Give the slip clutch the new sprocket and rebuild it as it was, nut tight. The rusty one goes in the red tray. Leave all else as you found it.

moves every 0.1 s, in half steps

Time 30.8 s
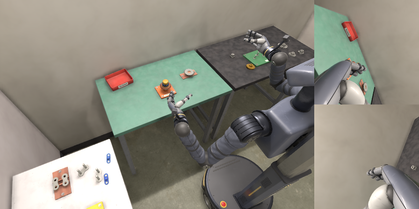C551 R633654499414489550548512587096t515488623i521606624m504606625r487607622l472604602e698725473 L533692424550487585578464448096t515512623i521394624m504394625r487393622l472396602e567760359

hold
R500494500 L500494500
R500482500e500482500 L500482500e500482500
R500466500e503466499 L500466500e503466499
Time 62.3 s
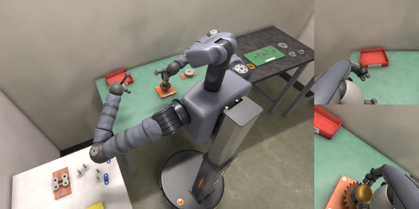C551 R515730491499600499483500599045t514517624i524576625m506576626r490540566l479539559e588661508 L451712456537585538571500430049t515485624i524421626m507420625r490460566l479461560e436696344

R501500498501608498500e401496474
R502504496499610497500t501501500e402464467 Le500502500
R498498499499592497500t501506500i500495500m500494500e421444466
R498496499501562498500e448456474
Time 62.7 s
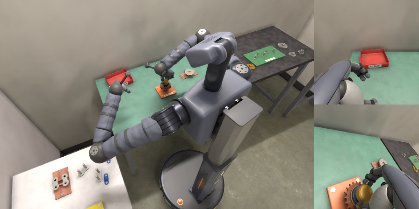C551 R515731491499600500552500586040t515519625i524574626m506574626r490540566l479539559e570655503 L451712456537585538571500430049t515485624i524421626m507420625r490460566l479461560e436696344

R503500499501534498500t500505500i500495500e472478484
Rt500503499i500499499m500497498
R503498499498504499500t501511498i499496499m499494498r500500498l500500499
R501498498t502519495i499493498m499491496r500500497l500500497
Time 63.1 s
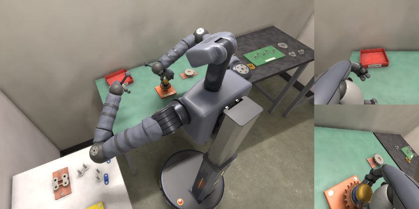C551 R515731491500600500560500580037t515520624i523572625m506572625r490540565l479539559e566653501 L451712456537585537571500430049t515485624i524421626m507420625r490460566l479461560e436696344

Rt502521495i499491498m499490497
R502498501500474500500i499490498m500489496r500500497
R502498501500430500500r500500497l501501498
R502498501500400500500t500520495l501501498e552466517
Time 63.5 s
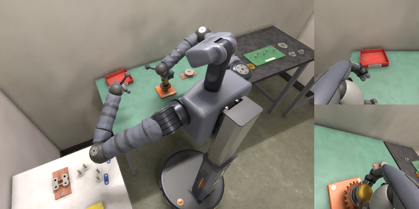C551 R515731491500600500530500595035t516521624i523571625m506571625r490540562l479540555e569651502 L451712456537585538571500430049t515485624i524421626m507420625r490460566l479461560e436696344

R502498501500390500500m500490497r500500497l501501498
R502498501500388500500r500500497l500500498e582470520
R502498501500388500500
R502498501499388502500r499501497l500500498e600480514
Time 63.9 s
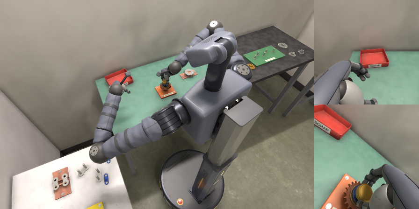C551 R515731491501600500450501587035t516521624i523571625m506571625r491540559l479540553e586645506 L451712456537585538571500430049t515485624i524421626m507420625r490460566l479461560e437696344

R501498503499388502500
R501498503499390502500e580480500
R502500501500394500500t499520495r500501499l500501499
R502500501499410502500e510442480
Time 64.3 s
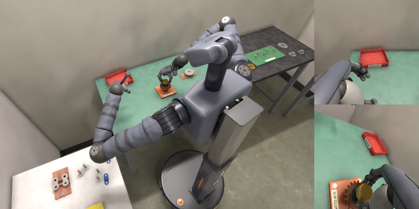C551 R515731490501600500403501525035t516521624i523571625m506572625r490541557l478541552e602640506 L452712456537585538571500430049t515485624i524421626m507420625r490460566l479461560e437696344

R501498503499442502500
R501498503499468502500r500501499
R500498504500478500500e473462482
R501498503498478499500e478474487
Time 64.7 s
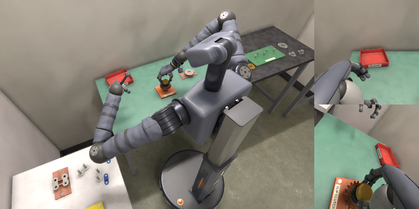C551 R515731490500600500400500499035t516522624i523571625m506572625r490542556l478542551e598629502 L452712456537585538571500430049t515485624i524421626m507420625r490460566l479461560e436696344

R500498504500478500500e495494497
R500498504500478500500e510514507
R499498502500478500500
R499498502500478500500
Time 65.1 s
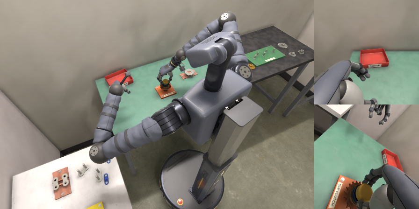C551 R515731490501600500402501482035t516521624i523571625m506572625r490542556l478542551e599632503 L452712455537585538571500430049t515485624i524421626m507420625r490460566l479461560e436696344

R498498504499478502500
R498498504500470500500t498520495r500501500e542582523
R498498504500450500500
R500498504500434500500
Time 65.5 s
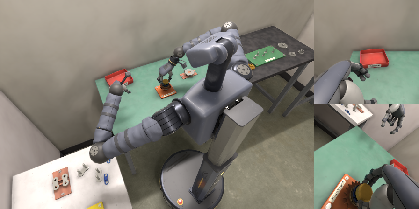C551 R515731491500600501411501454035t516521624i524571625m506572625r490543556l478542551e607649508 L452712455537585538571500430049t515485624i524421626m507420625r490460566l479461560e437696344

R500498504500422500500
R498498504498406499500
R498498504498394499500e426540501
R498498504498388499500
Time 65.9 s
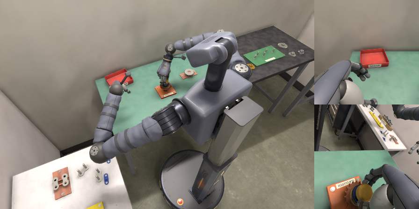C551 R515731491500600500453501411035t515522624i524572625m506572625r490543556l478542551e599662510 L452712456537585538571500430049t515485624i524421626m507420625r490460566l479461560e437696344

R497498501500388500500e399512488
R497498501500388500500
R497498501500388500500e401500476
R497498501501388498500
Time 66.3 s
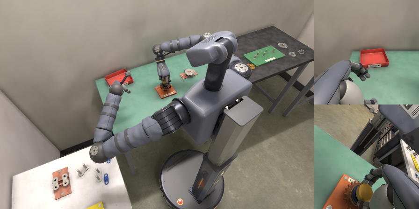C551 R515731491499600500543500410035t515522624i524572625m506572625r490543556l478542551e579664506 L452712456537585537571500430049t515485624i524421626m507420625r490460566l479461560e437696344

R498498499501386498500t499511498i500494499m500493498e421490470
R498498499501386498500t500502500i500499500m500499500
R498498499501422498500t500499500i500501500m500501500
R498498499503506499500t500498500i500503500m500502500e496496498
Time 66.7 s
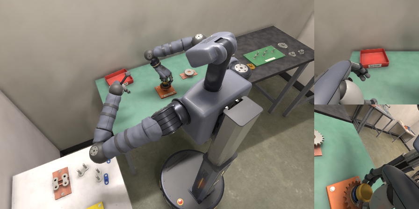C551 R515731491500600499588500453038t516520624i524573626m507574626r490543556l478542551e566663501 L451712456537585538571500430049t515485624i524421626m507420625r490460566l479461560e436696344

R500500500503576499500t499497500i500503500m500503500e533504514
R502500501500604500500
R502500501498610499500i499501500e571508528
R500498500500610500500t500499500r500499502l500499502
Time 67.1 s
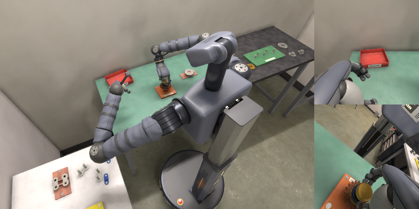C551 R515731491500600500531500405043t515518624i524576625m507576626r490543556l478541551e576664506 L452712456537585537571500430049t515485624i524421626m507420625r490460566l479461560e437696344

R501498498500608500500r500500504l500499503e593496524
R501500498500608500500r500499504l500499503
R502500501500610500500r500500504e598484513 Le498498499
R502500501499610502500l500500502
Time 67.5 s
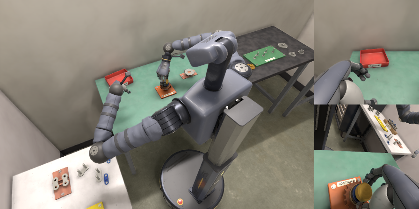C551 R515731491501600500452501412044t515518624i523576625m507577626r490542561l478540554e596662510 L452712456537585538571500430049t515485624i524421626m507420625r490460566l479461560e437695344

R501498498501604503500r500498504e580464500
R501498498501588503500m500500499
R501498498500576500500r500498503l500500502e530444493
R499500497500568500500e505428489
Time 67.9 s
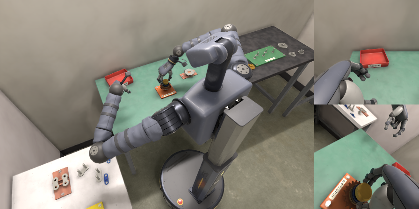C551 R515730491501600500409501458044t515518624i523576625m507576625r490540565l478540557e608653509 L452712456537585538571500430049t515485624i524421626m507420625r490460566l479461560e436695344

R498500499499554502500r500500502e485418486
R500500500499542502500l501499503e475426483
R500498500500538500500e480444486
R501500498498538499500e492478494
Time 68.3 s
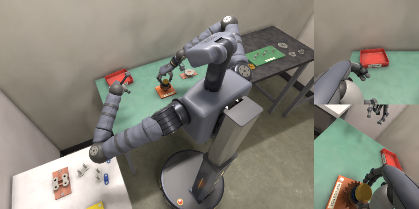C551 R515730491500600500401500489044t515518624i523576625m507576625r490540566l479539560e604638506 L451712456537585538571500430049t515485624i524421626m507420625r490460566l479461560e436695344

R501500498498538499500e509516504
R501502498500548500500e526564515
R500500500503568499500e532596520
R500498504502586501500e505592516
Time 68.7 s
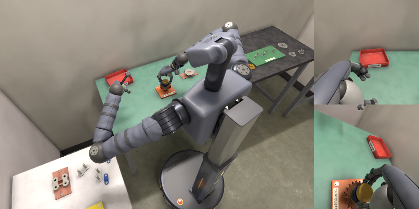C551 R515731490501600500405501531044t515518624i523576625m507576625r490540566l479539560e608649508 L452712456537585537571500430049t515485624i524421626m507420625r490460566l479461560e436696344

R499498506502598501500
R496498503502606501500
R496500498500608500500e407524499
R496500498500608500500e394508490
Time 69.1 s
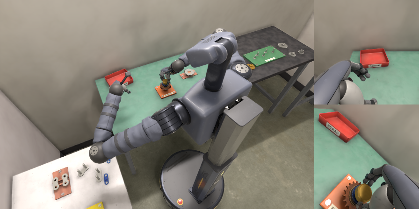C551 R515731491499600499454500589044t515517624i523576625m507576625r490540566l479539560e597659509 L452712456537585537571500430049t515485624i524421626m507420625r490460566l479461560e436695344

R498500499501610498500e388508483
R501498498501610498500e397508478
R501502498499608497500e401482469
R501502498499604497500t501505500i501496500m500496500e410454465
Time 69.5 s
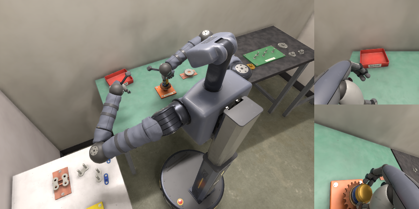C551 R515731491499600500532501595044t515517624i523576625m507576625r490540566l479539560e576659505 L452712456537585537571500430049t515485624i524421626m507420625r490460566l479461560e436696344

R498498499501578498500i501495500e436454471
R498498499501540498500t500505500i500495500m500496500e463462480
R502502501498476499500t501500500i500499500m500499500
R502500501498420499500t501507499i499496499m500497499r500500499l500500499
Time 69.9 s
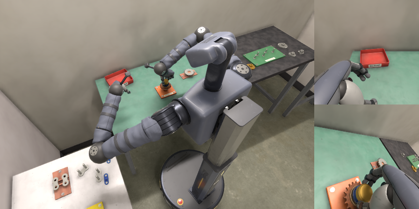C551 R515730491500600500540500592039t515519625i524572626m506573625r490540566l479539560e568651501 L451712455537585538571500430049t515485624i524421626m507420625r490460566l479461560e436695344

R502500501500394500500t502515497i499493498m500494498r500500497l500500497
R500500500500388500500t501522495i499491498m500492498l501500497
R500500500500388500500r500500497e590480522
R501500503500388500500t500521495i499491498m500492498r500500497l501501498
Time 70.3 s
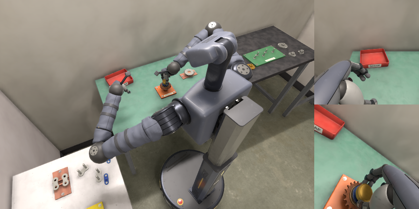C551 R515730491500600500470500595035t516521624i524571625m506572625r491540563l479539557e584647506 L452712456537585538571500430049t515485624i524421626m507420625r490460566l479461560e436695344

R501500503500388500500l500500498e601482512
R501500503499390502500r500500497l500500498
R501500503499394502500i499490498r500500497l500500498e572472495
R502500501498400499500
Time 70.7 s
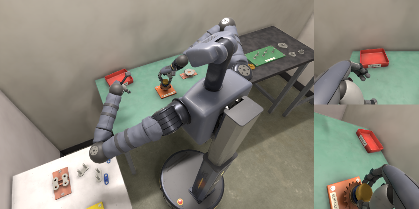C551 R515730490501600500406501534035t516522624i524571625m507572625r491540560l479540554e602642507 L452712456537585538571500430049t515485624i524421626m507420625r490460566l479461560e436695344

R501500503500424500500r500501497l500501498
R499500502499456502500
R499500502499474502500
R501500503498478499500t500519495m499491498r499501499l500501498e467458481
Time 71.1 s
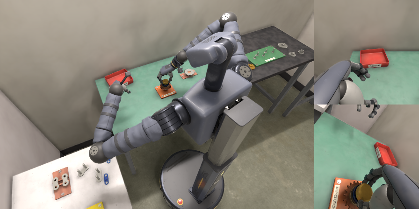C551 R515730490500600500400500501035t515522624i524571625m507572625r491541557l479541552e601633504 L452712456537585538571500430049t515485624i524421626m507420625r490460566l479461560e436695344

R499500502498478499500e469462482
R498500504500478500500e489488495
R498498504502478501500r500501499e513518509
R498500504500478500500
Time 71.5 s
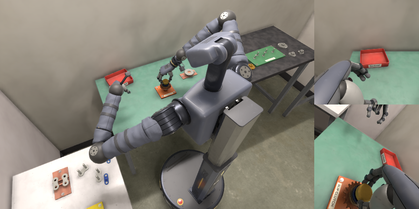C551 R515730490500600501401500485035t516521624i524571625m506571625r490542556l478542551e598630503 L452712455537585538571500430049t515485624i524421626m507420625r490460566l479461560e436695344

R498500504500478500500
R499500502500474500500
R499500502500458500500t498520495r500501500e538594523
R498500504498440499500
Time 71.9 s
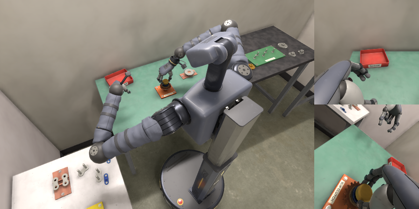C551 R515730490500600501409501460035t515521624i524570625m506571625r490542556l478542551e607646508 L452712455537585538571500430049t515485624i524421626m507420625r490460566l479461560e436695344

R500500504498430499500
R500500504500414500500
R498500504500398500500e440548504
R498500504498390499500
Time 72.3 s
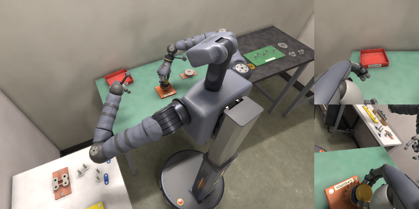C551 R515730491500600501454501411035t515521624i524571625m506572625r490543556l478542551e601660510 L452712455537585538571500430049t515485624i524421626m507420625r490460566l479461560e436695344

R498500504498388499500e402520492
R496500503500388500500
R497500501501388498500e397504478
R497500501501388498500
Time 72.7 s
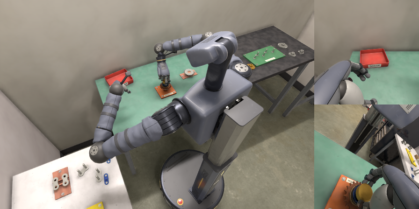C551 R515730491499600500534500406035t514522624i524571625m506572625r490543556l478542551e581664507 L452712456537585538571500430049t515485624i524421626m507420625r490460566l479461560e436695344

R497498501501386498500t499517496i499492498m500492497e412494470
R498498499501386498500t499507499i499496499m500497499
R498498499503390499500t500499500i500501500m500501500e444482474
R498498499501426498500t500498500i500502500m500502500
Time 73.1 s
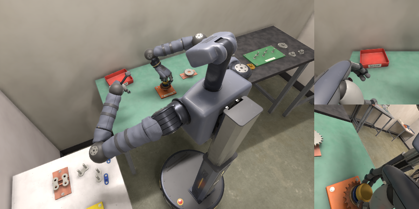C551 R515730491499600499588501452037t515521624i524572625m506573625r490543556l478542551e566662501 L452712456537585537571500430049t515485624i524421626m507420625r490460566l479461560e436695344

R500500500501468498500t500497500i500503500m500503500
R500500500t499497500
hold
Ri500501500r500498502l500498502
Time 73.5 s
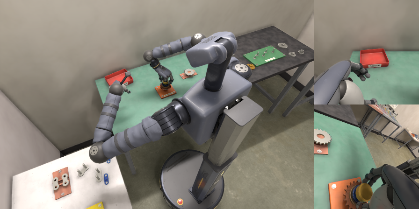C551 R515730491500600500594500465043t515517624i524575625m506576625r490543556l478542551e564661500 L452712456537585538571500430049t515485624i524421626m507420625r490460566l479461560e436695344

Rr500499504l500498505
Rr500497505l500499504
R502498501r500499506l500500502
Rl501499504
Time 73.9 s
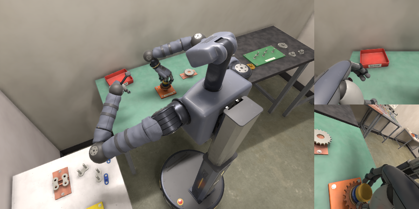C551 R515730491500600500594500465044t515517624i524576625m506576625r490540562l478540555e564661500 L451712456537585538571500430049t515485624i524421626m507420625r490460566l479461560e436695344

Rr500501503l501499504
Rr500500502
Rr500500502
R501500498500518500500l500500501
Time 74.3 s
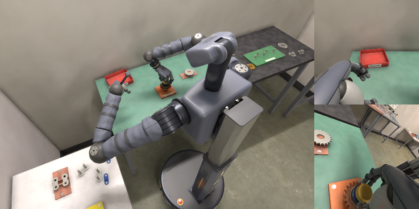C551 R515730491500600500593500463044t515517624i524576625m506576625r490540565l479539559e564661500 L451712456537585538571500430049t515485624i524421626m507420625r490460566l479461560e436695344

R501500498500558500500
R502500501500594500500e541512520 Le500500500
R503502504500608500500
R501500503500608500500e573506527
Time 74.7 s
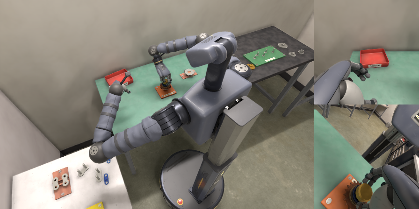C551 R515730491500600500549500413044t515517624i524576625m506576625r490540566l479539559e572663504 L451712456537585538571500430049t515485624i524421626m507420625r490460566l479461560e436695344

R500500500500608500500
R501498498500608500500e595496525
R501500498499610502500
R502500501501610503500e601482512 Le499500502
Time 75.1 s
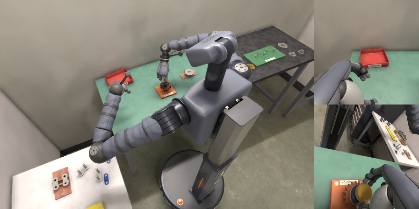C551 R515730491501600500471500404044t515517624i524576625m506576625r490540566l479539559e591663509 L451712456537585538571500430049t515485624i524421626m507420625r490460566l479461560e436695344

R502500501501608503500
R501498498499602502500e579460499
R499498497499590502500
R498498499500578500500
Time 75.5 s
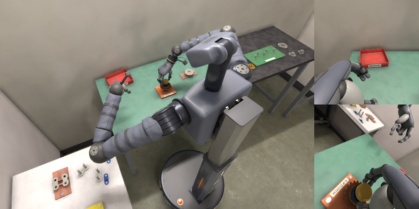C551 R515730491501600500415501447044t515517624i524576625m506576625r490540566l479539559e607655509 L452712456537585537571500430049t515485624i524421626m507420625r490460566l479461560e436695344

R498500499500566500500e507432490
R501500498499552502500
R501498498499540502500e477428484
R500500500500534500500
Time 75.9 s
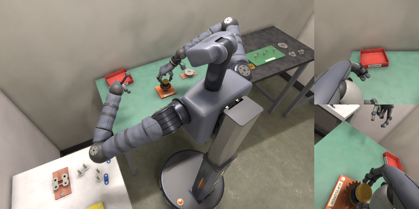C551 R515730491500600500402500481044t515517624i524576625m506576625r490540566l479539559e606641507 L452712456537585538571500430049t515485624i524421626m507420625r490460566l479461560e436695344

R500500500501532498500e467442481
R501500498500532500500e492484494
R501500498500534500500
R500500500498550499500e536580522
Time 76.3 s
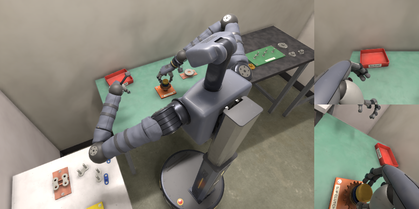C551 R515730490501600500400501506044t515517624i524576625m506576625r490540566l479539559e604636505 L451712455537585538571500430049t515485624i524421626m507420625r490460566l479461560e436695344

R501500503500574500500e532606525
R502498505502592501500
R498498504502602501500
R496498500502606501500
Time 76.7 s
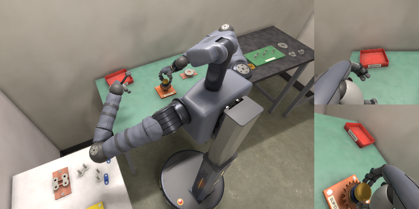C551 R516730491500600499427500568044t515517624i524576625m506576625r490540566l479539559e604653509 L452712456537585538571500430049t515485624i524421626m507420625r490460566l479461560e436695344

R496500498500608500500e400516495
R498502499500610500500e390506488
R500500500501610498500e390506479
R501500498501610498500
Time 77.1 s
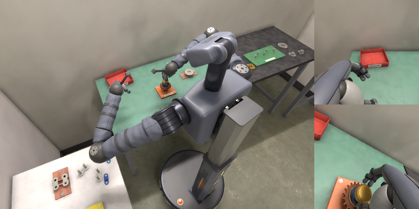C551 R515730491499600500489500599044t514517624i524576625m506576625r490540566l479539559e583656507 L452712456537585538571500430049t515485624i524421626m507420625r490460566l479461560e436695344

R499502497499608497500t501501500e411500472
R499500497499596497500t501505500i499495500m500496500e422468468
R500498500499568497500
R503500499501522498500t500505500i500495500m500496500
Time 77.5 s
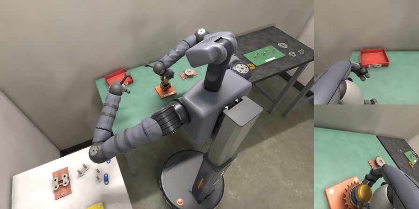C551 R515730491500600500555500583038t514519624i524572625m506573625r490540566l479539559e568654502 L451712455537585538571500430049t515485624i524421626m507420625r490460566l479461560e436695344

R502500501500458500500t501502500i500499500m501500500e516482503
R502500501498410499500t501509498i500496499m500497499r500500499l500501499
R502500501500390500500t501517496i499492498m500494498r500500497l501500497e566468519
R502500501500388500500t501521495i499491498m500492498
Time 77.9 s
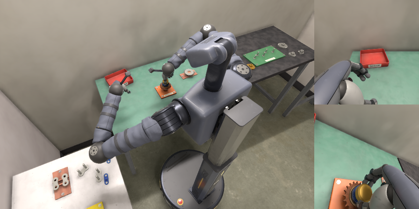C551 R515730491500600500494500600036t516521624i524571625m506572625r490540564l479539558e576650504 L451712456537585538571500430049t515485624i524421626m507420625r490460566l479461560e436695344

R502500501500388500500r500500497l501500497e593476519
R501500503500388500500t500520495i499490498m500491498r500500497l501500497
R502500501500386500500e605482509
R502500501499390502500r500500497l500500498
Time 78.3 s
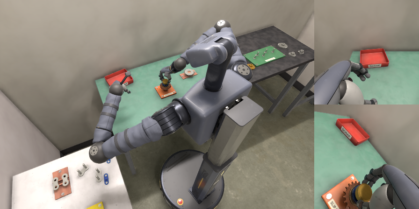C551 R515730491501600500422500563035t516521624i524571625m506571625r491540561l480539555e596645508 L452712456537585538571500430049t515485624i524421626m507420625r490460566l479461560e436695344

R502500501497398501500e565468494
R502500501498406499500r499500497l500501498
R502500501500432500500
R502500501499460502500
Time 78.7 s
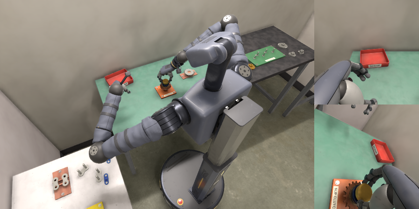C551 R515730491501600500400501509035t516522624i524572625m506572625r490540558l479540552e604637505 L451712456537585538571500430049t515485624i524421626m507420625r490460566l479461560e436695344

R501500503499474502500t499519496m500491497r500501498l500501499e474462485
R502500501498478499500e467456481
R501500503500480500500e467460481
R500500504500480500500r500502499l500501499e486484493
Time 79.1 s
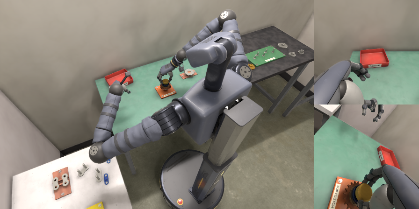C551 R515730491500600500400500494035t515522624i524571625m506572625r490541557l479541552e598629502 L451712456537585538571500430049t515485624i524421626m507420625r490460566l479461560e436695344

R499500502500478500500e513516509
R499500502500478500500
R499500502500478500500
R499500502500474500500
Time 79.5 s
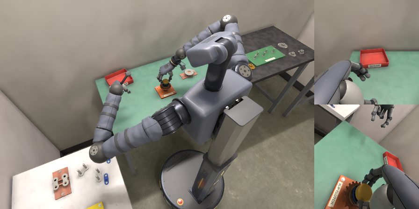C551 R515730491500600500403500476035t515522624i524571625m506572625r490543556l478542551e603636505 L452712456537585538571500430049t515485624i524421626m507420625r490460566l479461560e436695344

R499500502500456500500e541600525
R501500503500438500500
R503500504498428499500
R501500503498414499500
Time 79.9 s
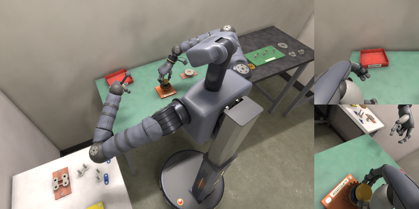C551 R515730491500600500419501441035t515522624i524572625m506572625r490543556l478542551e607655509 L452712456537585538571500430049t515485624i524421626m507420625r490460566l479461560e436695344

R499500502500398500500e436546504
R499500502500388500500
R499500502498386499500e400518491
R499500502498388499500
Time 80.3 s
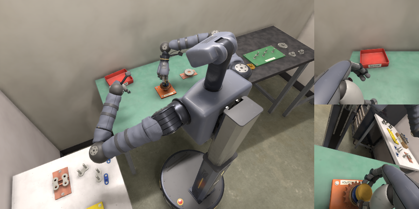C551 R515730491499600500495500400035t515522624i524572625m506572625r490543556l478542551e591663509 L452712456537585538571500430049t515485624i524421626m507420625r490460566l479461560e436695344

R500500500501388498500e401504478
R500498500501388498500
R500496500501386498500e418490471
R500494500501386498500 Le502504501
